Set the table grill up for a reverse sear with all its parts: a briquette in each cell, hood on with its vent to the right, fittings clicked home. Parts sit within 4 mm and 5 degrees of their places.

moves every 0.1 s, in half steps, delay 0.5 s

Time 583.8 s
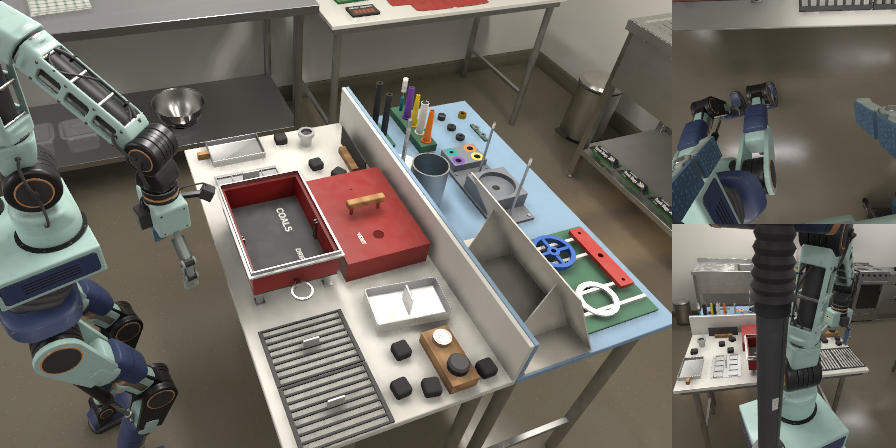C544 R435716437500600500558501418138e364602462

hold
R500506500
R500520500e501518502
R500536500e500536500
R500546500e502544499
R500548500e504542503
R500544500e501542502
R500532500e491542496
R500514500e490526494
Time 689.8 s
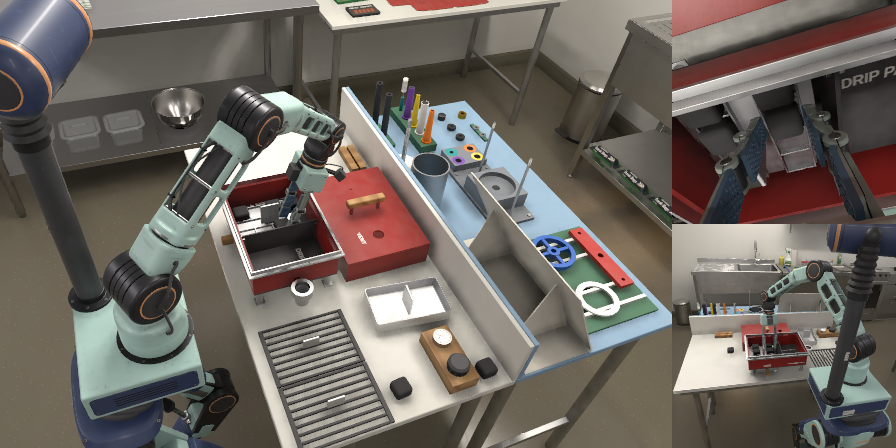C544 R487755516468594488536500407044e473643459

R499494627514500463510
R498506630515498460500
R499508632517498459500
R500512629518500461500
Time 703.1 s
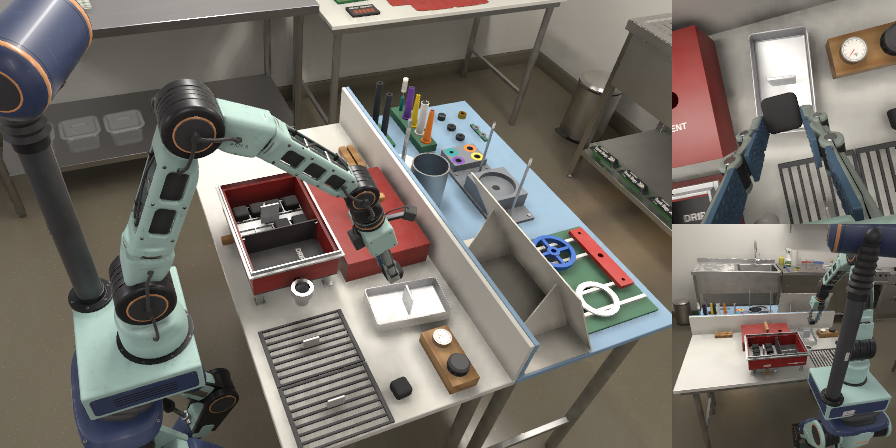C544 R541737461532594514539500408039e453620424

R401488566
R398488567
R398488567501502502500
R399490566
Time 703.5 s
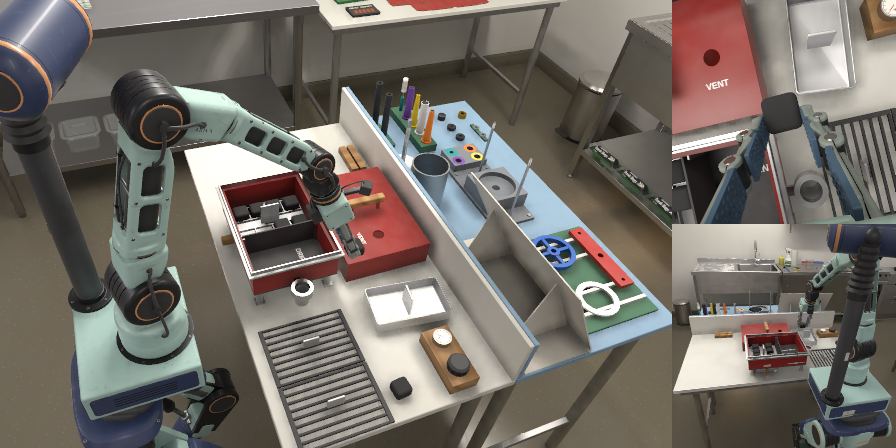C544 R518734476532594513538500408039e440617422

R401492566
R401504566
R405520564
R431552545499502503500
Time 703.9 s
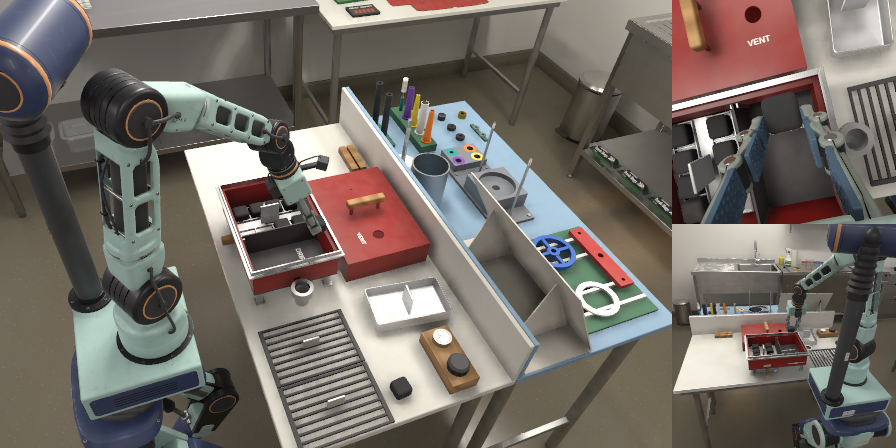C544 R496731491532594513538500407039e434616421

R459574526
R483568511
R495548503
R500522500
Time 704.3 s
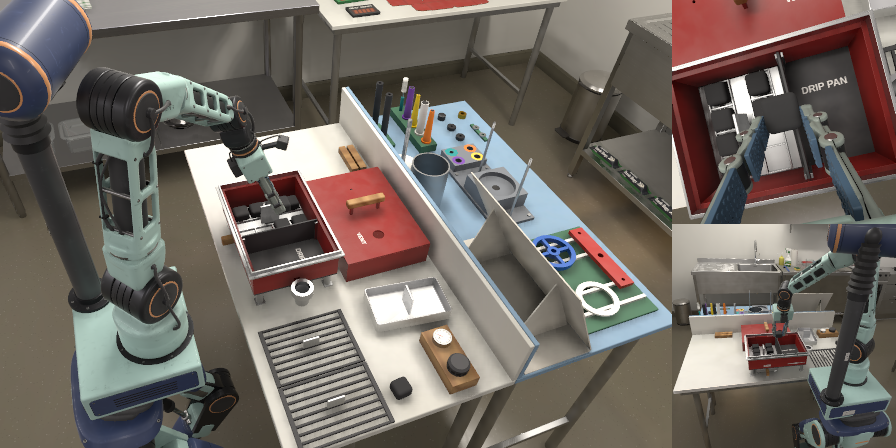C544 R475732505532594513537500407039e433617426

hold
hold
hold
hold
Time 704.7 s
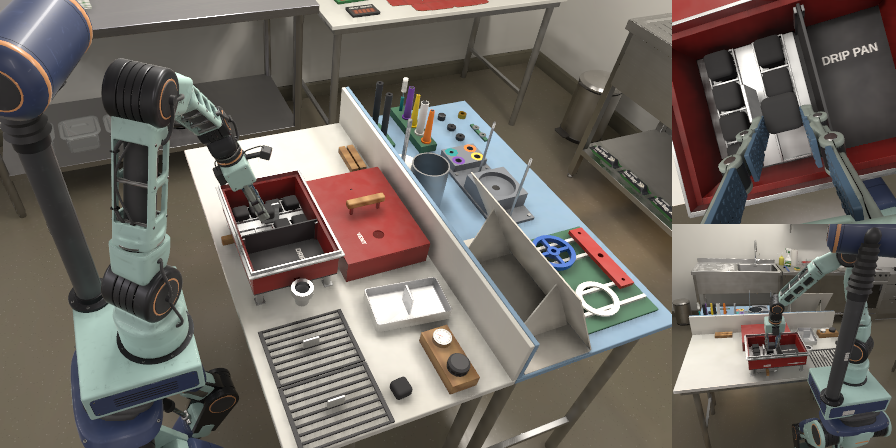C544 R469746508532594512536500407039e437620437

R500522500499498498500
R500544500
R500552500
R502544499
R500534500
R500524500
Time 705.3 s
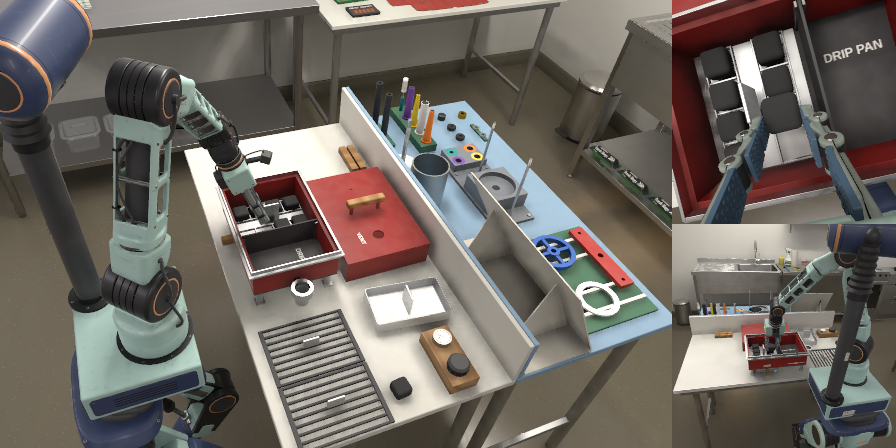C544 R469747508531594512537500407039e438620439

R500516500
R500510500502500499510
R500506500500500500505
R500502500500500500500
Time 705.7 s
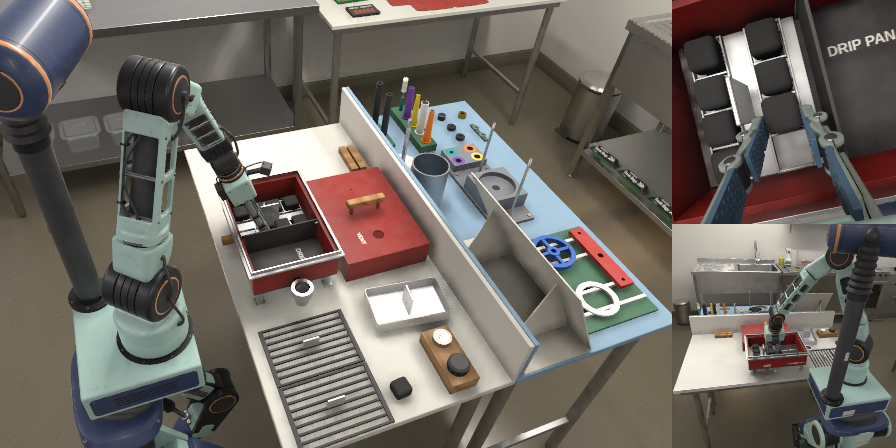C544 R469757508532594512537499407039e439623447

R500500500
R499496498
R500476500
R502450499
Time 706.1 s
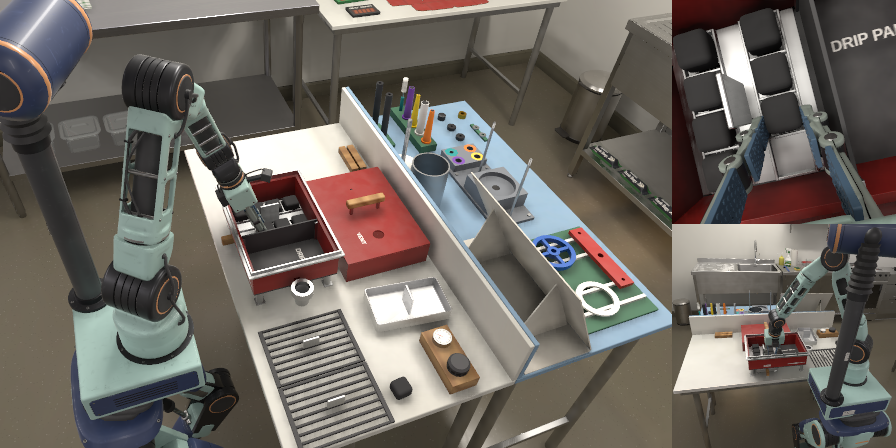C544 R469761508532594513537500407044e439624449

R507424492
R517406480499500503500
R538412457497498504500
R557432436497498506500
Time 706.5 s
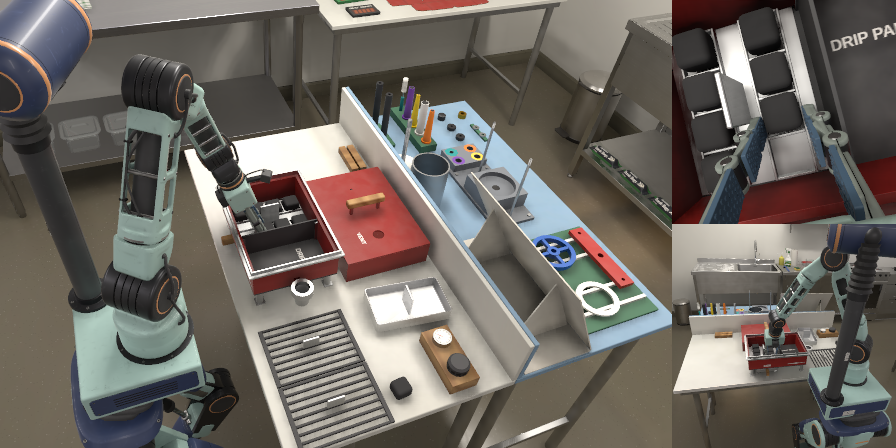C544 R469760508532594513537500407044e439623447

R571462420495498507500
R580488411495496507510
R582504407496496509500
R580508408495498507500
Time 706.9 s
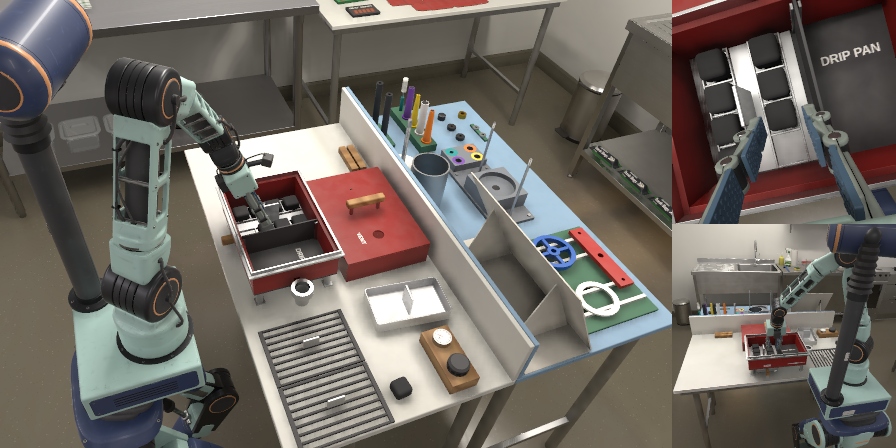C544 R472742505531594513537500407044e435618430

R579508409495498507500
R580508408493496508500
R583510404493496508500
R581512405495496507500
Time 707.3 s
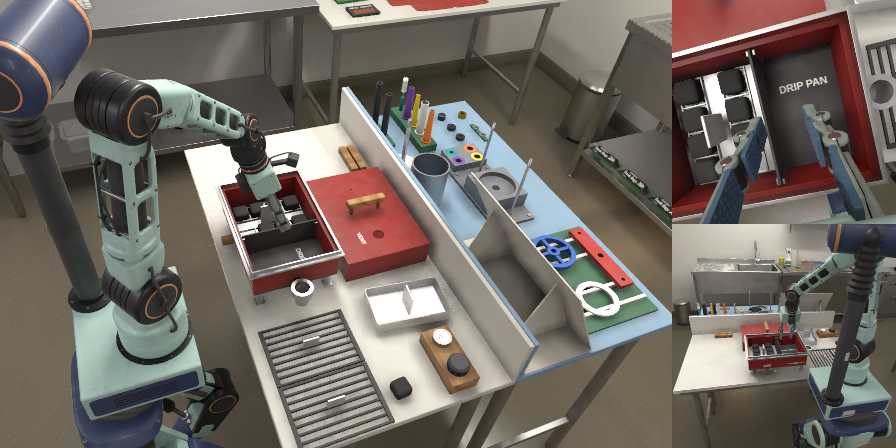C544 R488736487525596511540500408046e433616419

R579508409494496505500
R579508409494496505500
R579510409495496507500
R580510408495496507500
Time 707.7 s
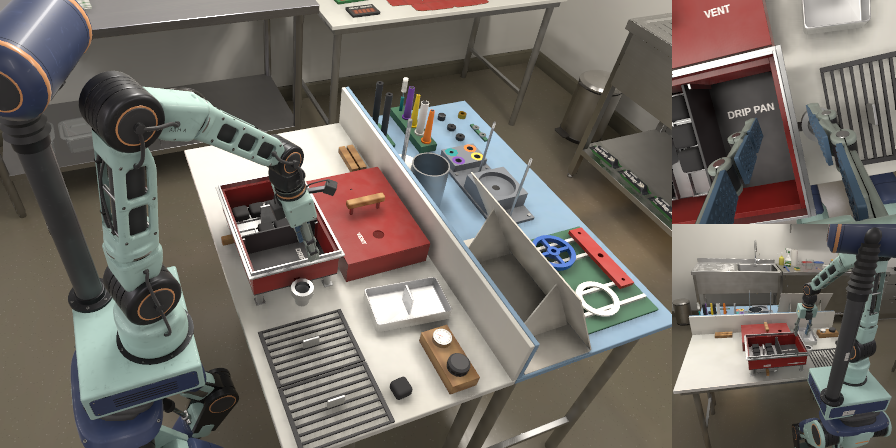C544 R505737467518598509542500409054e437616419

R580510408494496505500
R577510410494496505500e571524506
R579512409495496507500
R578520412497498506500
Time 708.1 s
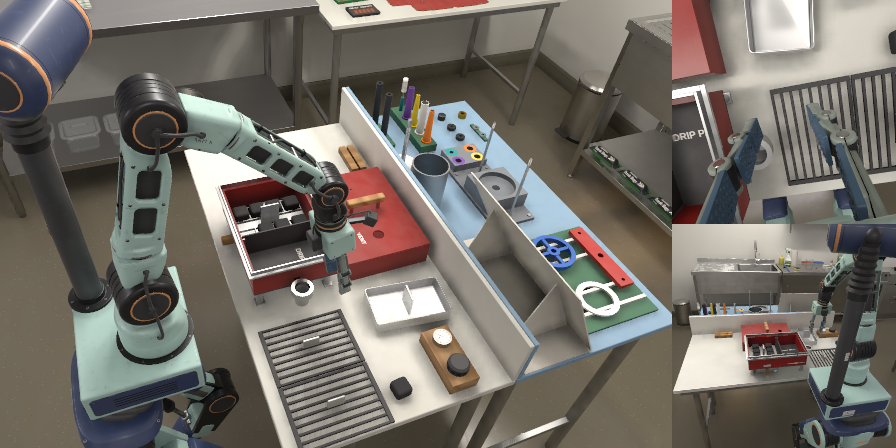C544 R522740446512599506545501411054e449619421

R572540417496498505500
R562558429496498505500
R543578453
R523590474498498501500
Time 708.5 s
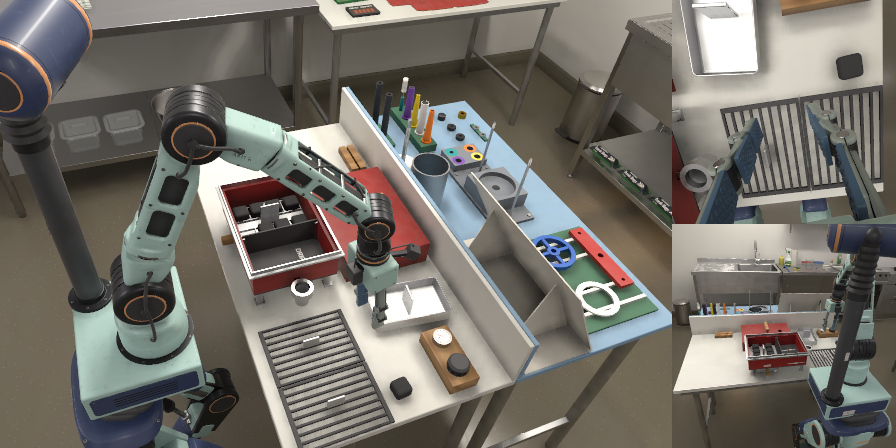C544 R540742426505600503548500412054e466624421

R508572494
R501548502
R498524501
R498508501
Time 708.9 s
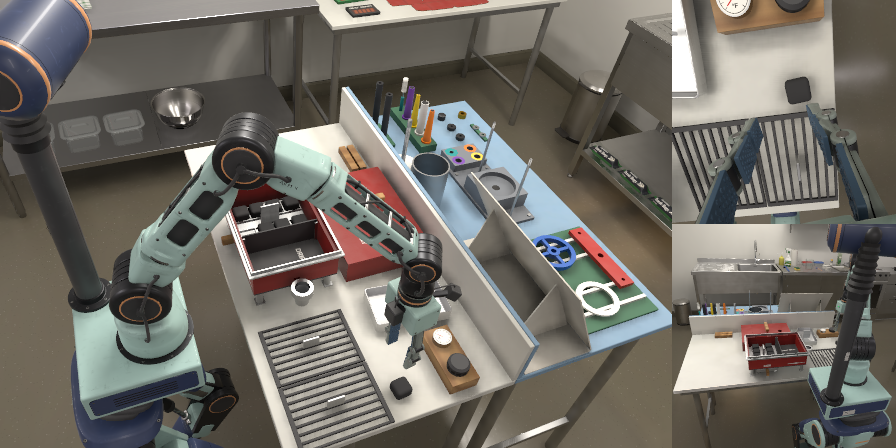C544 R555752409500600501549501413054e484635418

hold
hold
hold
hold
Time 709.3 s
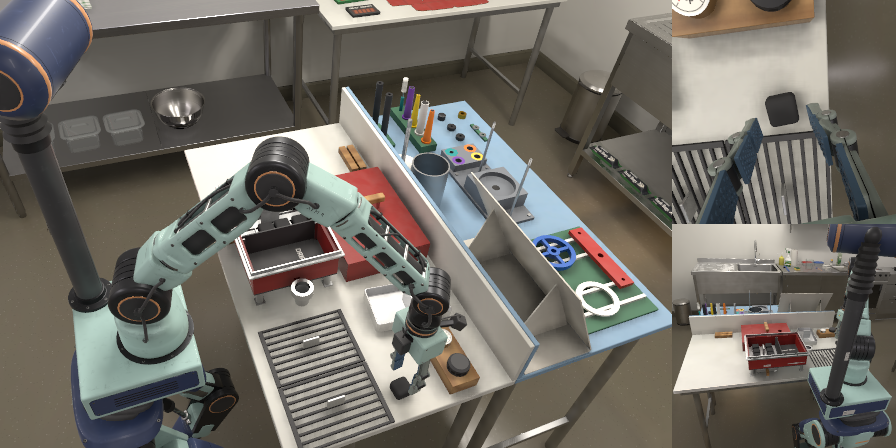C544 R556766407499600501550501413054e490641417

R498520501499506498500
R497538504499510498500
R499538503500508500500
R500528500
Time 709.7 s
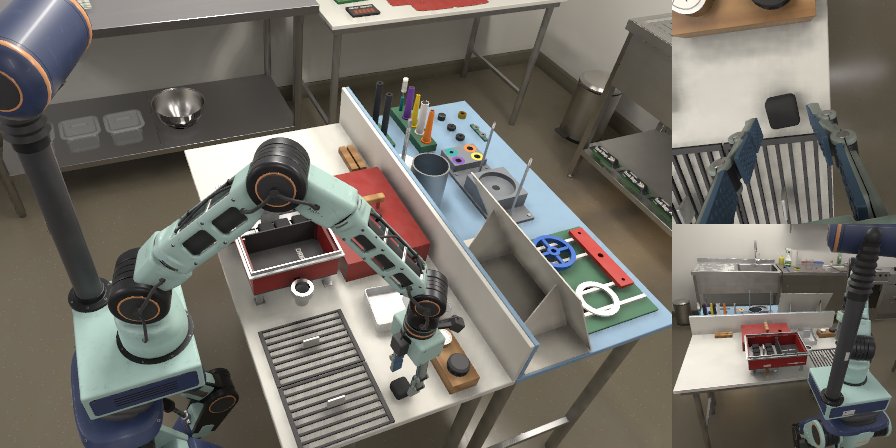C544 R556766407500600501550501413054e490640417

R500518500
R500512500500500500460
R500506500500500500460
R500502500500500500460
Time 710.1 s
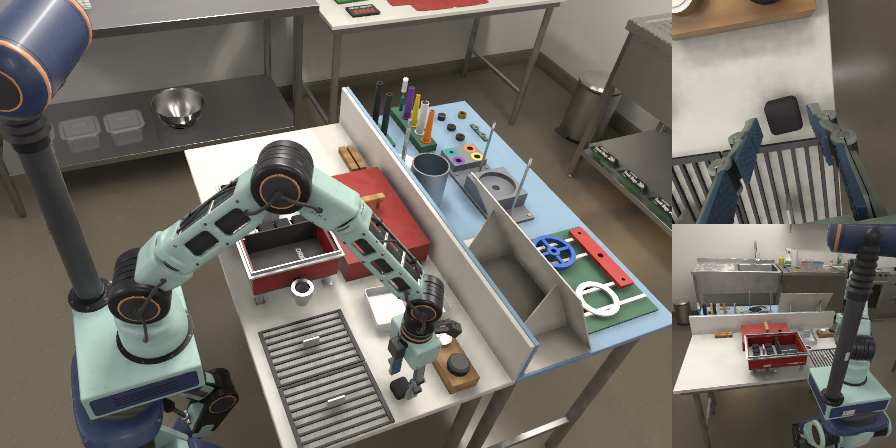C544 R556772407500600500545500411054e492643418

R500500500500500500460
R500500500500500500490
R500500500500500500490
R500496500500500500490
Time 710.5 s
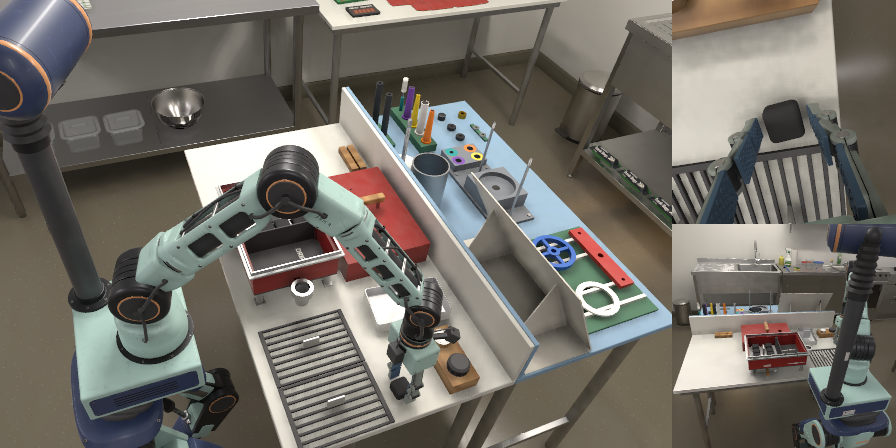C544 R556775407500600500545500411047e494644418

R500474500
R498448501
R493418508
R483398516
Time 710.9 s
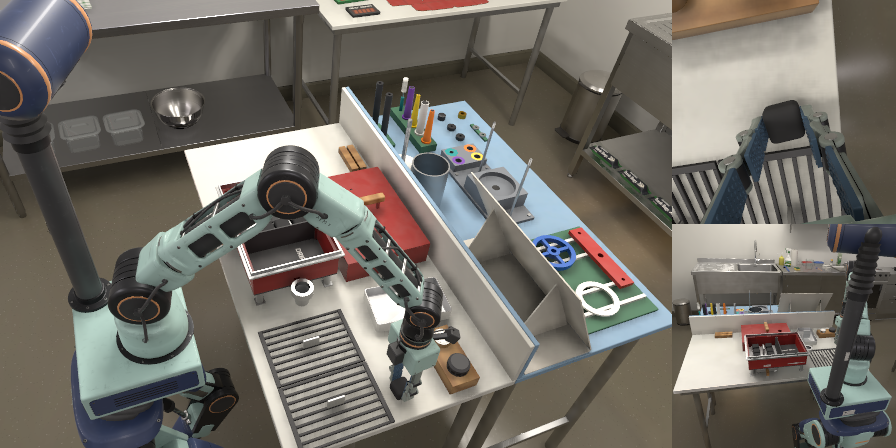C544 R556775407500600500545500411039e494645418

R468394530
R453402547
R436422568499502503500
R425444580
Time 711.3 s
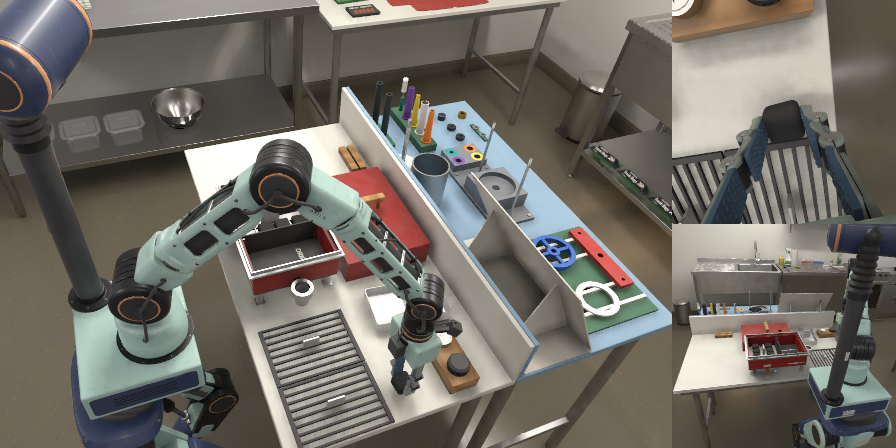C544 R555764408501600500545500411039e488639418

R419466586501502502500
R413480589501502502500
R411488589501502502500
R414490590501502502500
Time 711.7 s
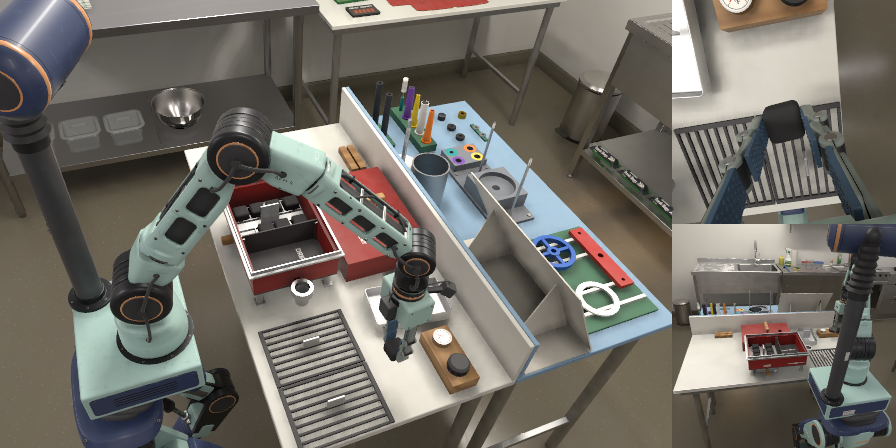C544 R545743418501600500544500410039e471627421

R414490590501504502500
R412490591
R409488593501502502500
R411488592501502502500
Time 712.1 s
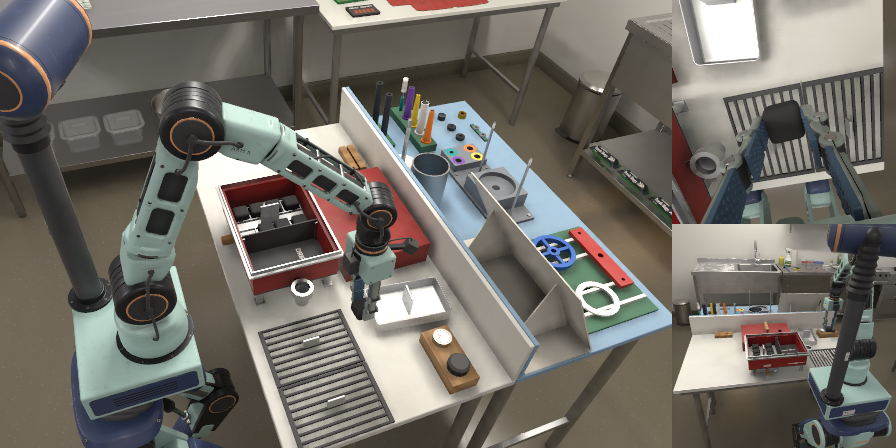C544 R527738438501600500543500410039e454620423

R414490590502502504500
R414490590502502504500
R412490591501502502500
R413490589501502502500
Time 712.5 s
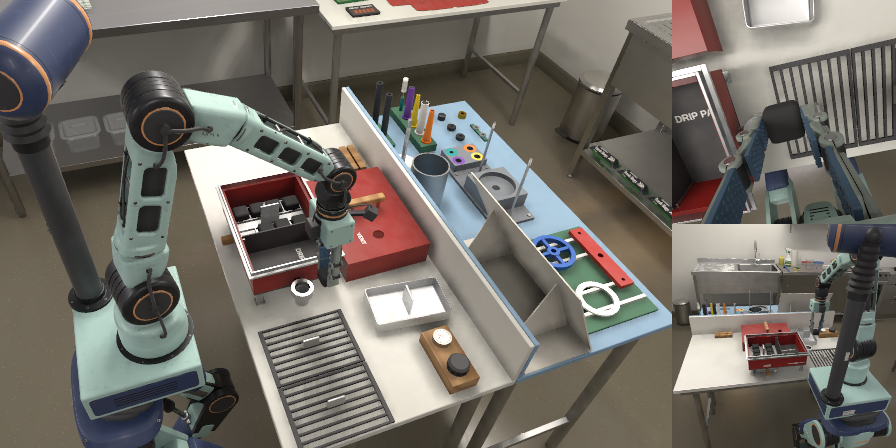C544 R507735458501600500541499409039e443617422

R412490591501502502500
R414496590501502502500
R417514587501502502500
R424538578503502501500
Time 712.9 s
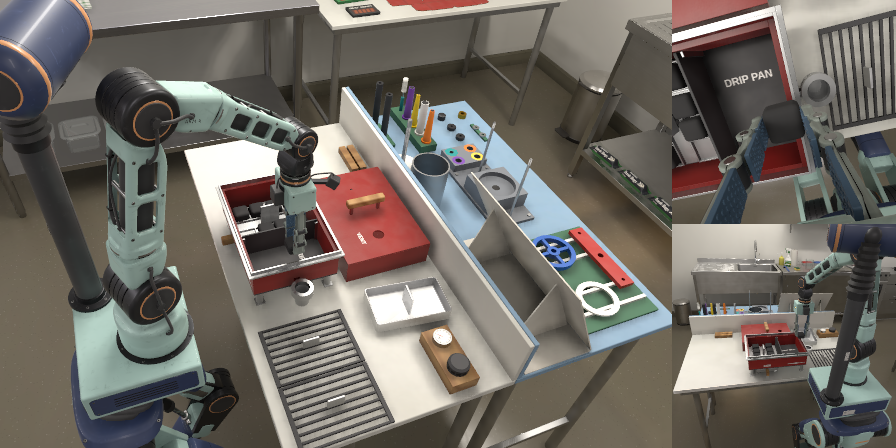C544 R489733477500600500539499408039e438617423

R445568558503502501500
R472586533
R490576512
R498552501
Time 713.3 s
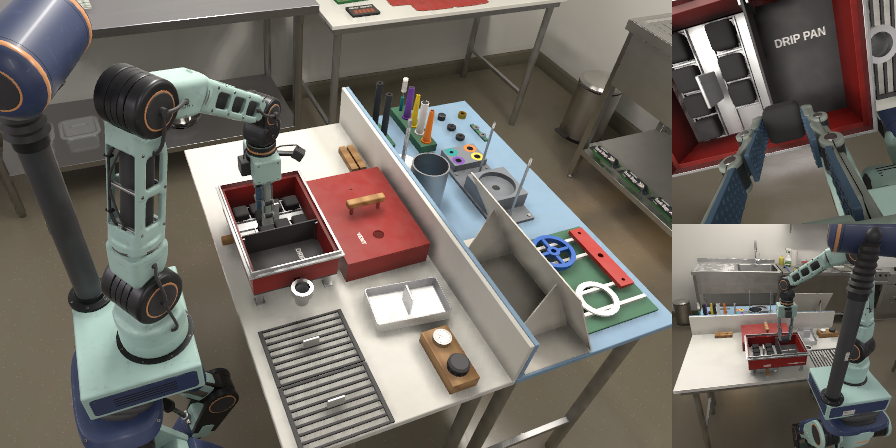C544 R470733497500600499538499407039e438618430

R501526497
hold
hold
hold
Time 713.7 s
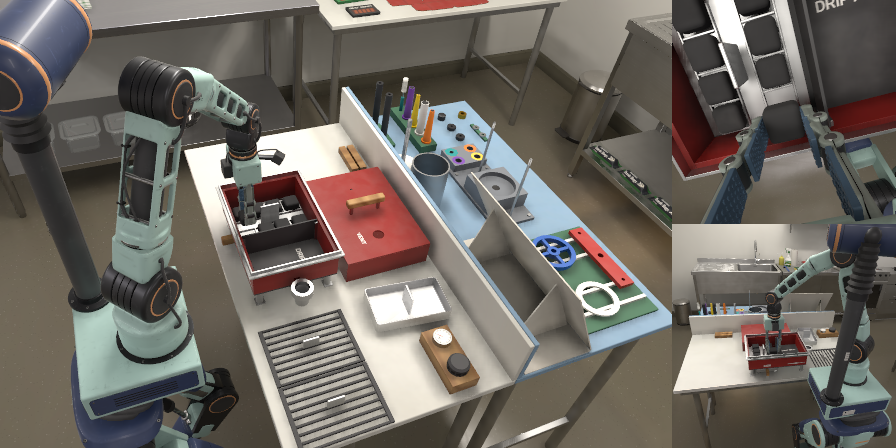C544 R462749506500600499537499407039e442622442

hold
R501508502
R501516502
R501526502e501508520
R500532500
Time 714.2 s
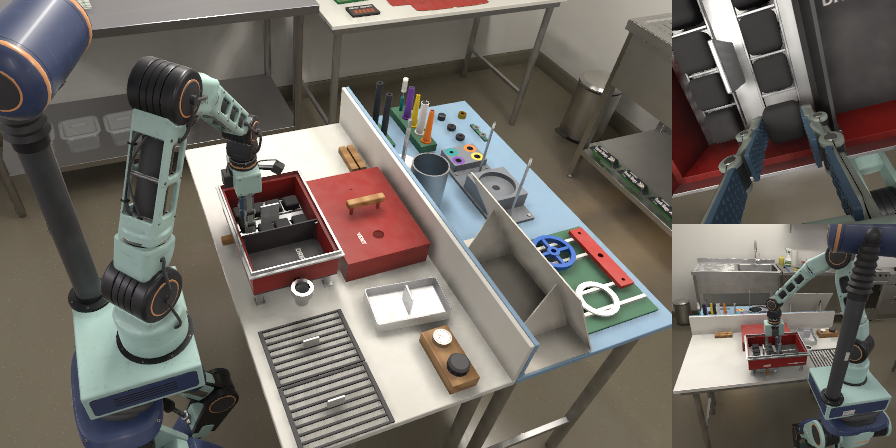C544 R462752506500600500537500407039e443623444

R500528500500502500500
R500520500
R500514500
R500508500500500500510
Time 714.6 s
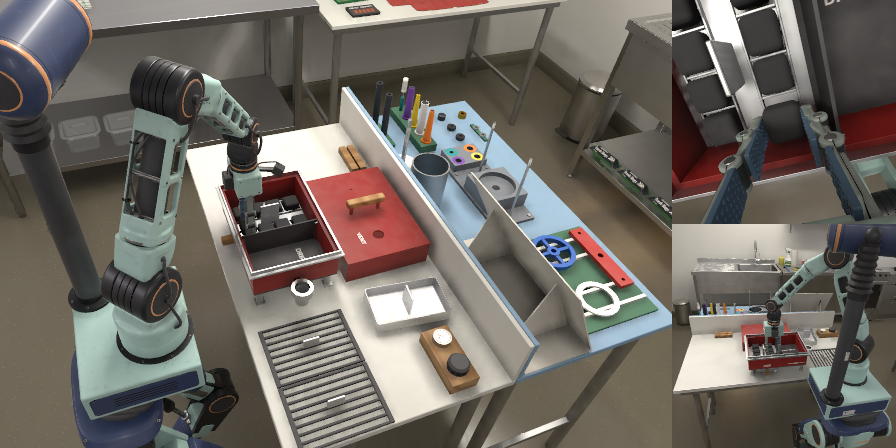C544 R462755506500600500537500407039e444624446

R500504500500500500505
hold
hold
R500496500
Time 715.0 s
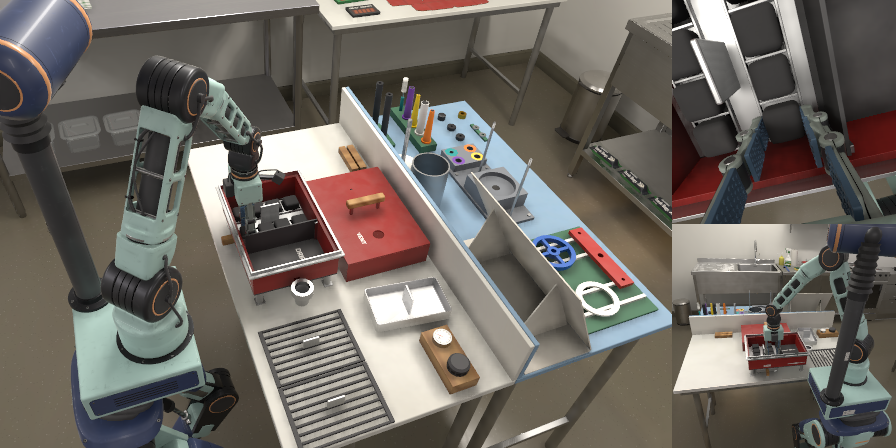C544 R462760506500600500536500407039e445625450

R500476500
R502450499500498500500
R511422494500496500500
R524406490500490500500
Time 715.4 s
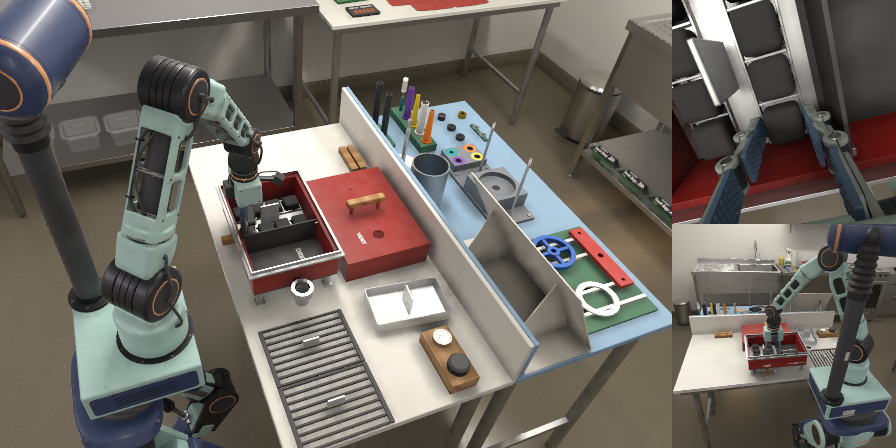C544 R462761506500600500536500407044e445626450

R552410479500478500500
R581428469498466501500
R600460459498460501500
R612484455500454500486
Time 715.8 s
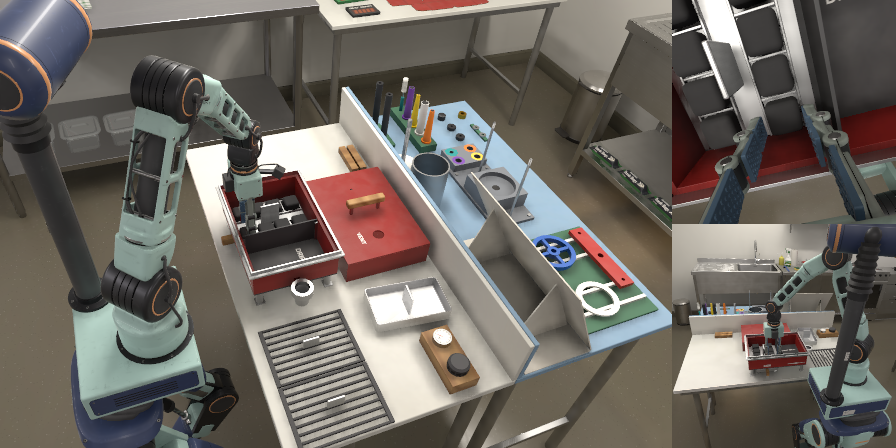C544 R463751505500600500538500407044e443622443

R615500453500452500500
R617506452499454498500
R613506452499454498500
R611506453499452498500
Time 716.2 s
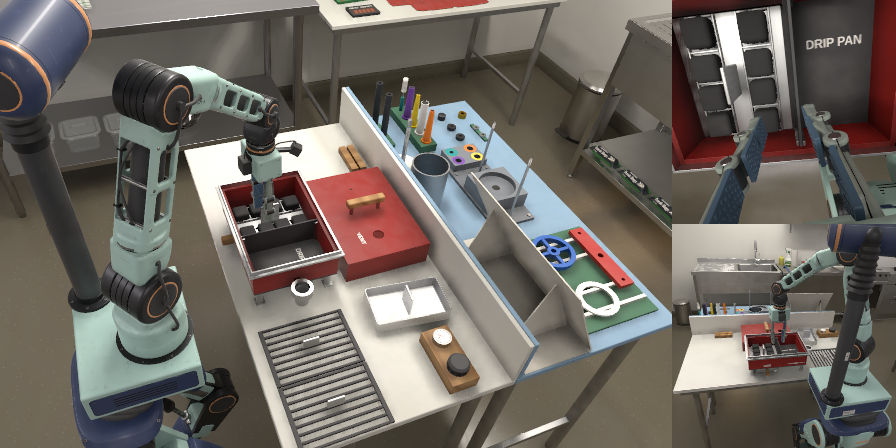C544 R478735499500600500558500418044e442619434

R614506454499452498500
R618506454499452498500
R614506454499454498500
R615506453501452497500
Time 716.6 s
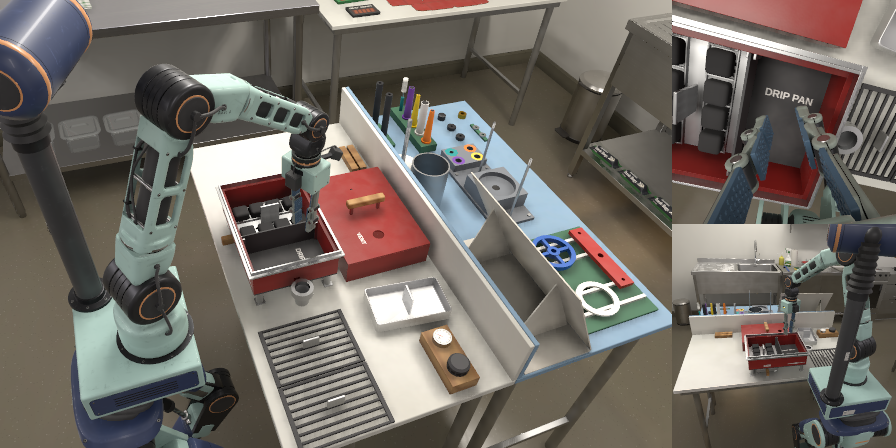C544 R503736488499600500583501444030e452621434

R612506455501454497500
R614508454501452497500
R610522456499454498500
R600538459499458498500
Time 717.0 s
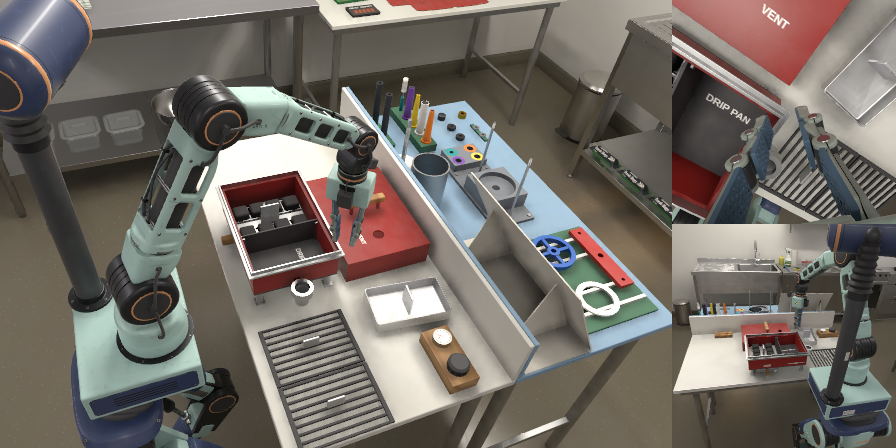C544 R529737478499600500597501477030e466627433

R573564471501470497500
R544580484501482497500
R520570494
R504550500501498497500
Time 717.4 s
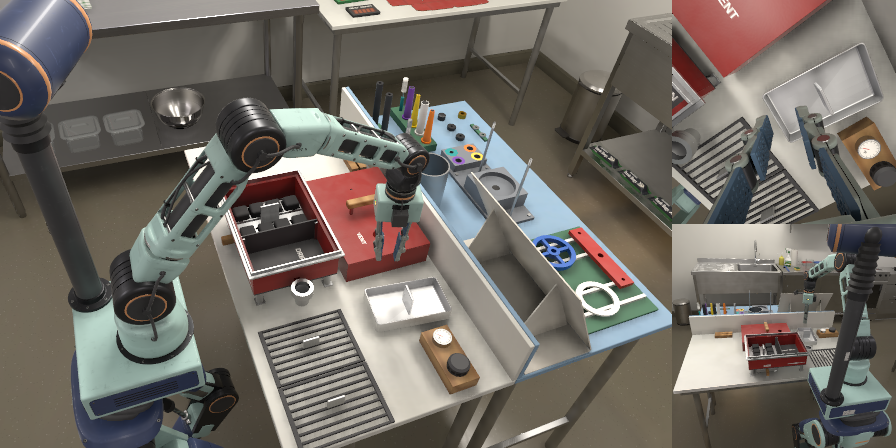C544 R553739468499600500599501512030e482636431

R498524501
hold
hold
hold
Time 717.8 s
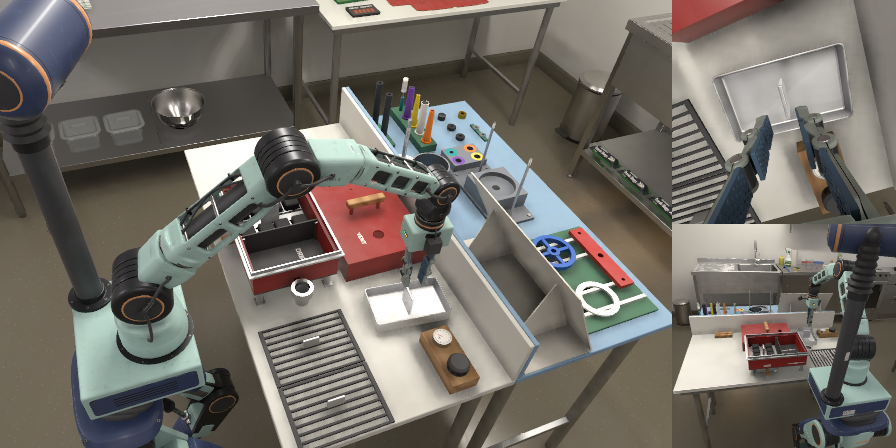C544 R565754463499600500596501528030e493647430

hold
R497516506500502500500
R493532513500504500500
R496538509
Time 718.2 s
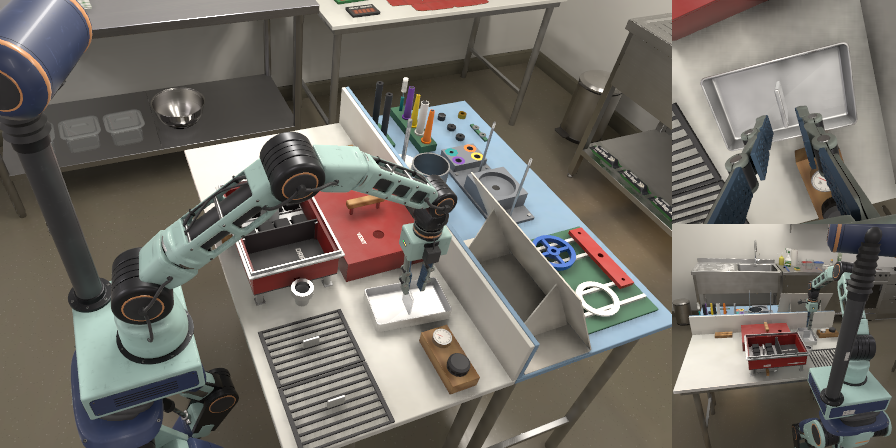C544 R565757463500600500596500528030e494647430

R499534503
R500526500
R500518500
R499514498
R500510500500500500470
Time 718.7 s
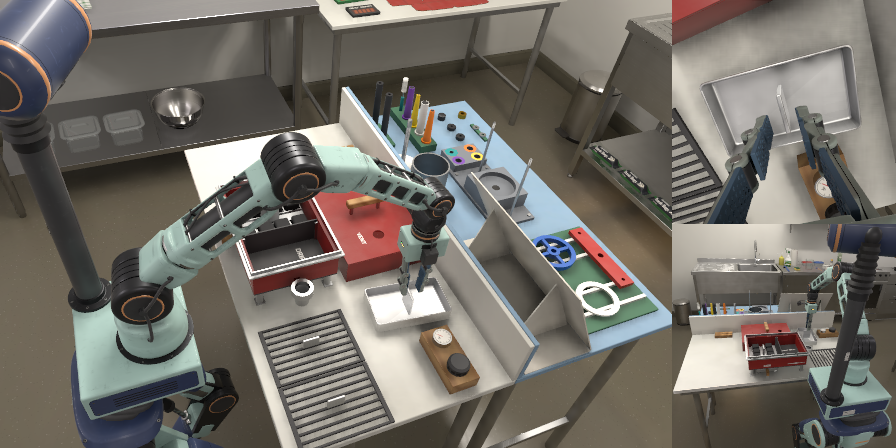C544 R564762465500600500596500527030e495649432

hold
R500500500
hold
R502500499
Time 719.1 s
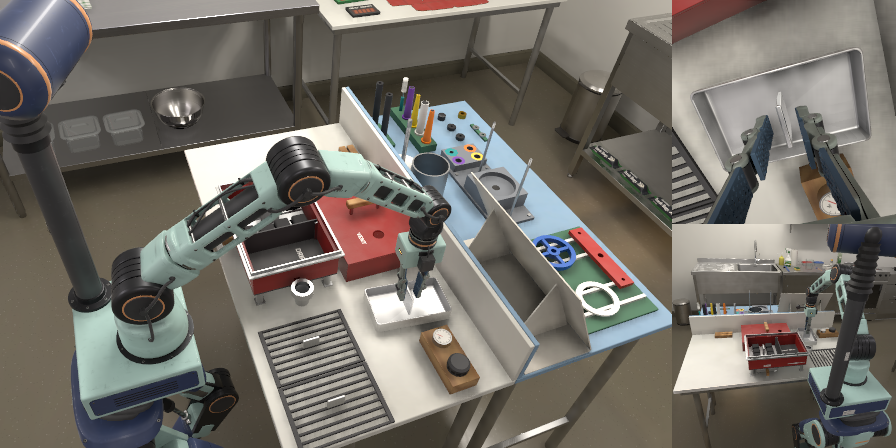C544 R564767465500600500596500526030e497651432

hold
hold
hold
R500496500
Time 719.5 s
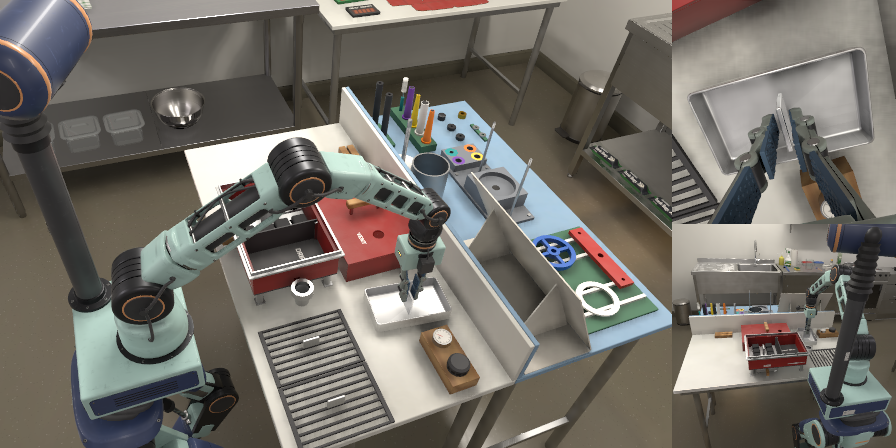C544 R564768465500600500596500526006e497652432

R500476500
R500448500
R498418501
R496394502
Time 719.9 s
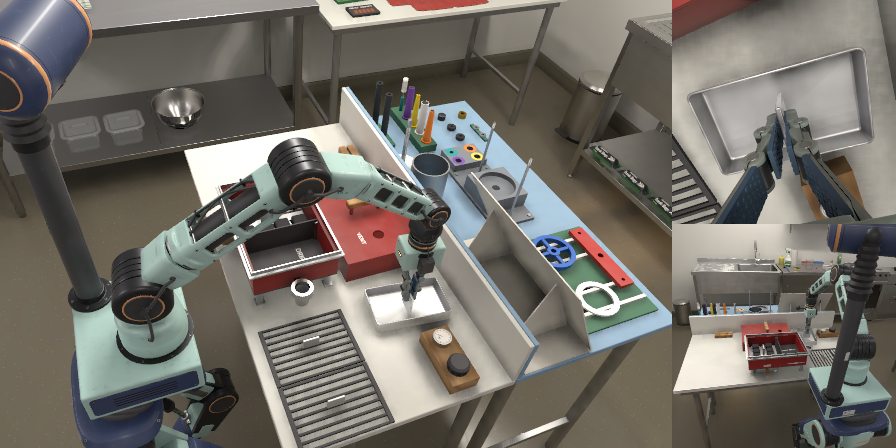C544 R564768465500600500596500526005e497652432

R486386503
R472386508
R448394514500498500500
R424408519498496501500
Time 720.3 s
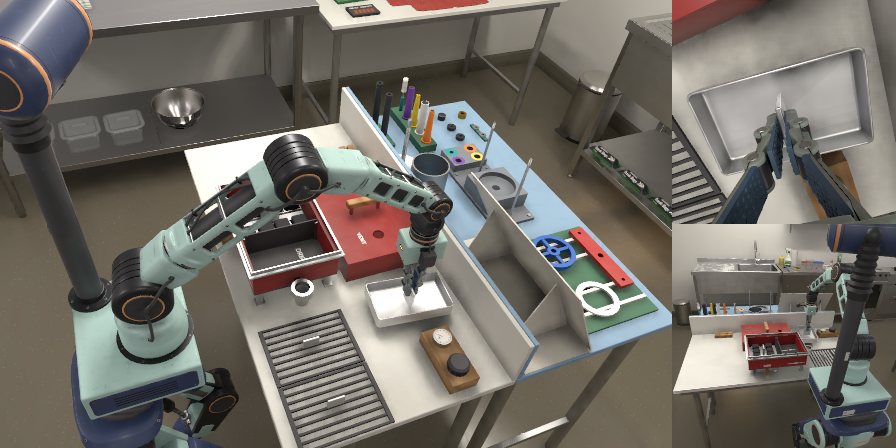C544 R564757465500600500596500526005e493647431

R404438523498496501500
R391462530499496503500
R383484532499494503500
R379496532499494503500
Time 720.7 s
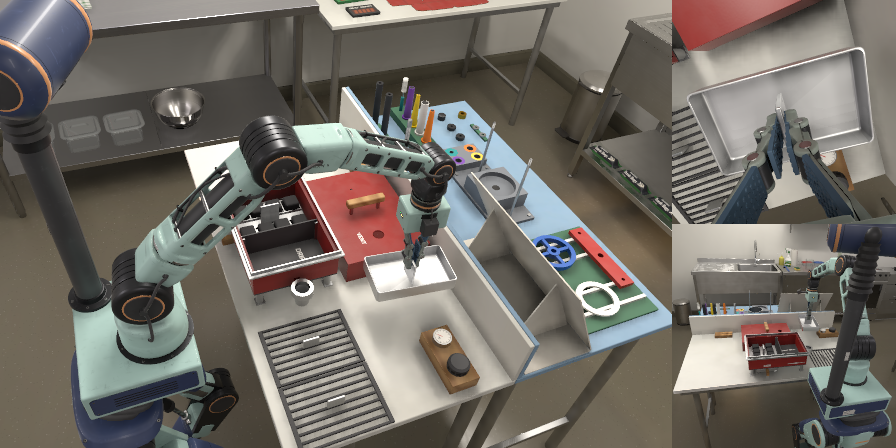C544 R557733467500600501596500527005e482636429

R379502532501494502500
R377502533501494502500
R381502531
R385504531499496503500
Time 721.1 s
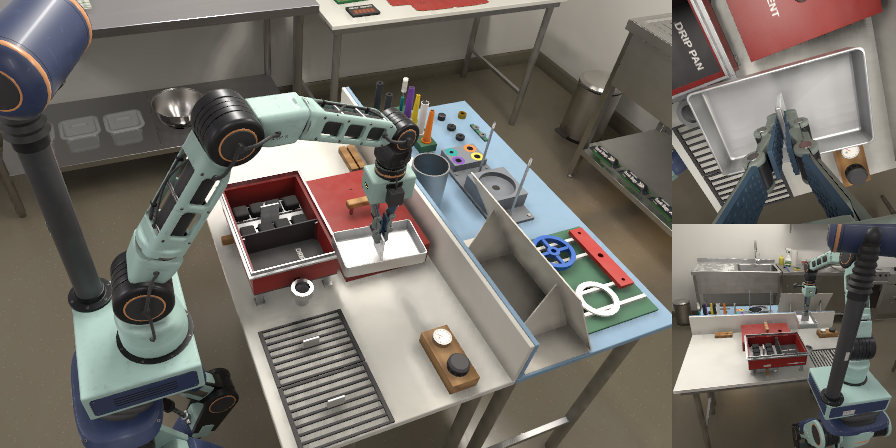C544 R534723473500600500595500530005e465625427

R393512529499494503500
R411522524
R447532515501498502500
R480536506
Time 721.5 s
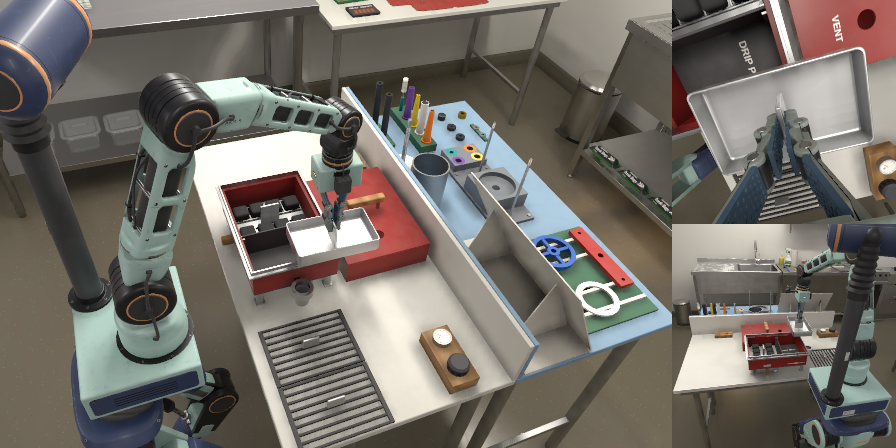C544 R508724480501600500594499534005e449619425

R498524501
hold
hold
hold
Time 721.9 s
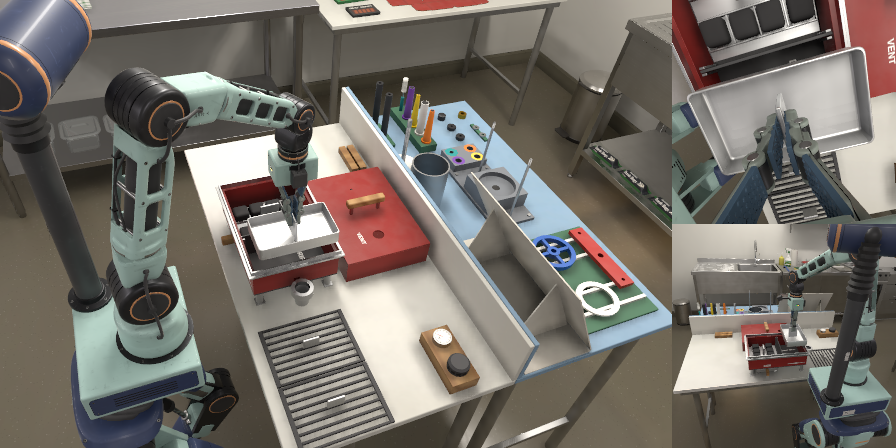C544 R489729485501600500593500537005e442617424

R500506500
R500512500
R498518501
R498526501
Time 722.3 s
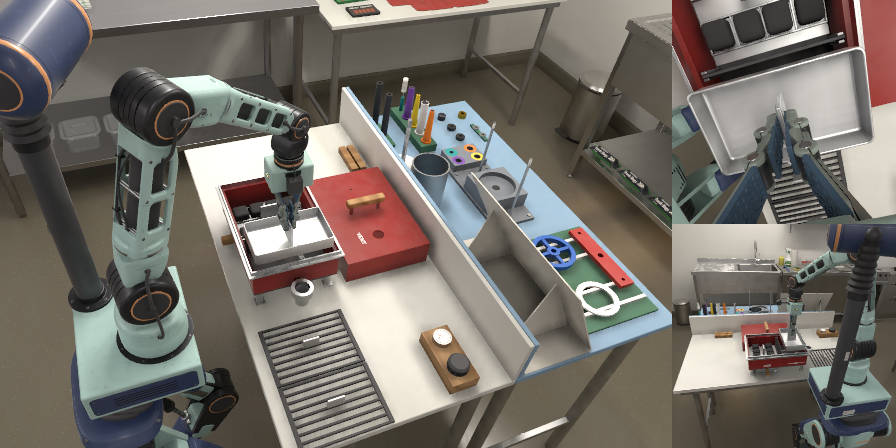C544 R489732485500600500593500537005e443617425

R500546500
R500562500
R500564500
R500556500
